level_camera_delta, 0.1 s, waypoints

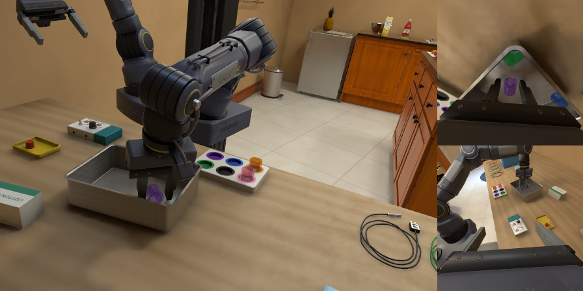R -387 152 899, 68 56 -47, -63 11 -77, 110. L -79 359 529, -11 97 24, -92 0 -40, 40. Camera 1202, 5 42 91, 99 -11 0

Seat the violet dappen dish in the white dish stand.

R500500500500500500500 L500500500501500500483
